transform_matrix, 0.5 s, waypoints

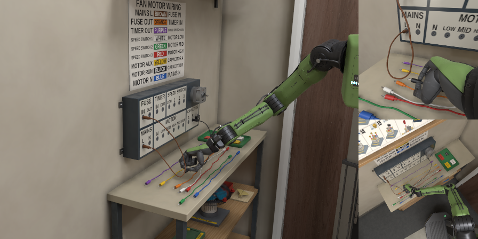R 443 -524 46, 49 13 -86, 39 -92 9, 0, tips 18 38 105, 18 60 107, 6 45 62, -10 43 56. Base. Camera 1355 576 647, -60 -76 -25, -79 61 2
matrix: 0.779 0.388 0.492 0.443 0.378 -0.917 0.125 -0.524 0.500 0.088 -0.862 0.046; gripper: 0.000; thumb: 0.018 0.038 0.105; index: 0.018 0.060 0.107; middle: 0.006 0.045 0.062; ring: -0.010 0.043 0.056
base: 0.000 0.000 0.000

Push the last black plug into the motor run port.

matrix: 0.779 0.388 0.492 0.441 0.378 -0.917 0.125 -0.523 0.500 0.089 -0.861 0.048; thumb: 0.018 0.044 0.102; index: 0.019 0.054 0.104; middle: 0.006 0.045 0.063
